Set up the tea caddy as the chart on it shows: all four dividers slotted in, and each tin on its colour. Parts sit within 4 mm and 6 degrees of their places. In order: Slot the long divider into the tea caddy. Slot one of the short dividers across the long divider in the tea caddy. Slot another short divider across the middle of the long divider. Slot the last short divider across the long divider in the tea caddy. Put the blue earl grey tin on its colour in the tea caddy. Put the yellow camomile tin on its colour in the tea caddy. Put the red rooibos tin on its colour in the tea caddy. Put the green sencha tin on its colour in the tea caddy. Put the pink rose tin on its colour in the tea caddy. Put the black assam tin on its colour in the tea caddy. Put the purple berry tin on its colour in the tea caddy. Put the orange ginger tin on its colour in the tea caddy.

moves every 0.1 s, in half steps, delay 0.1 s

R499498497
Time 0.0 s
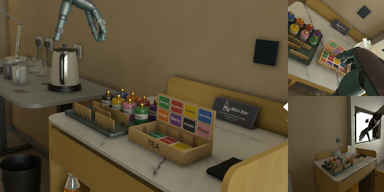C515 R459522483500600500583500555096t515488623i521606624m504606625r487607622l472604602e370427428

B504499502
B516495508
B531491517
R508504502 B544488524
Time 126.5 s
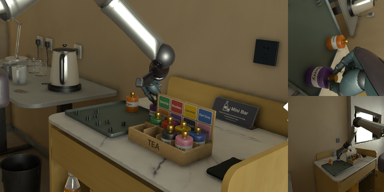C515 R516584554538586533434500575005t515532624i516559625m506544570r491540562l480538555e456478499

hold
hold
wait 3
R493468486
R485440468
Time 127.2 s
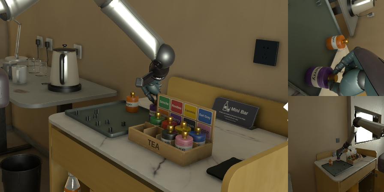C515 R516584553538586533434500575005t515532624i516559625m506544570r491540562l480538555e455477499

R468422436500502500500
R453428404499504502500
R443446379499506502500
R438462368501506503500
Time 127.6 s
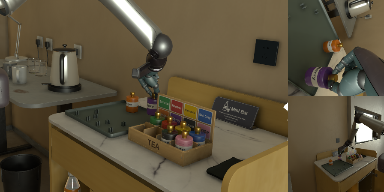C515 R511573543538586533435500576005t515532624i516559625m506544570r491540562l480538555e450464493

R435476362
R438480358499506502500
R453482354
R474482354500506500500
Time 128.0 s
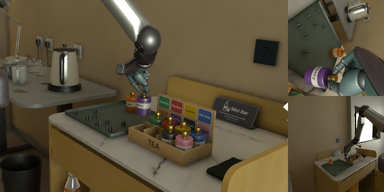C515 R503569524539587532437500577005t515532624i516559625m506544570r491540562l480538555e447455486

R518486363
R556490379499504502500
R577504402499504502500
R575514427499504502500
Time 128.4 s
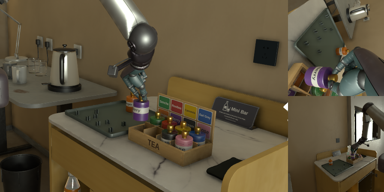C515 R504567503540586531439500579005t515532624i516559625m506544570r491540562l480538555e449452478

R551514455
R527508477
hold
hold
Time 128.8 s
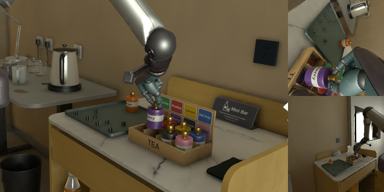C515 R514569494539587530440500580005t515532624i516559625m506544570r491540562l480538555e456458475

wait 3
R497500501
hold
hold
R501504503
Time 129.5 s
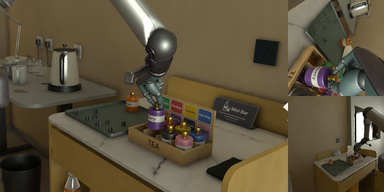C515 R514569494540587530440500580005t515532624i516559625m506544570r491540562l480538555e456458475

R502512504501500498500
R502522504
R501530503
R500540500
